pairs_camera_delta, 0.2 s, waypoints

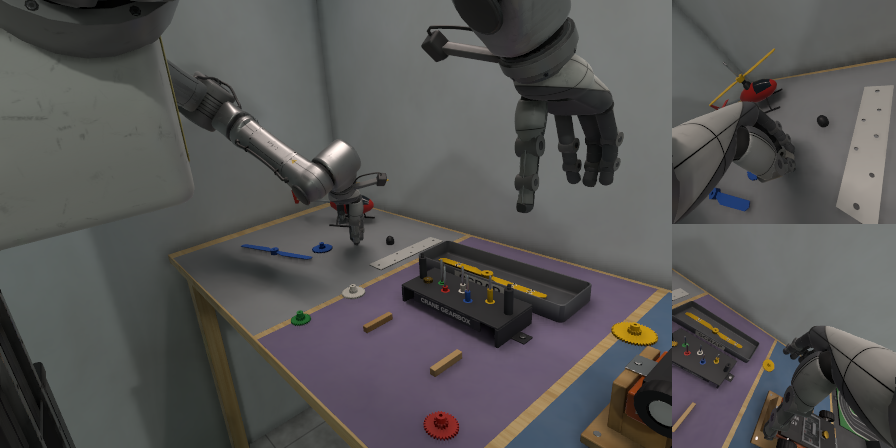R 243 -43 478, 12 93 34, 83 -28 49, 104, tips 9 -10 133, 25 112 135, 7 113 135, -11 113 131. L 49 30 1018, 12 93 34, -6 35 -94, 8, tips 16 -38 134, 26 -60 135, 7 -62 135, -11 -44 65. Base. Camera 424, -12 -93 -34

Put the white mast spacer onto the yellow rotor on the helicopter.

R: position x=+0 y=-1 z=+0 rotation rx=+0.0 ry=+0.0 rz=-0.1 | L: position x=-6 y=-46 z=-9 rotation rx=+0.0 ry=+0.3 rz=-0.1 grip=-8 thumb thumb_x=+1 thumb_y=-7 thumb_z=-2 index index_x=-1 index_y=+2 index_z=-1 middle middle_x=+0 middle_y=+3 middle_z=-1 ring ring_x=+0 ring_y=+0 ring_z=+0 | base forward=+0 left=+0 turn_left=+0.0
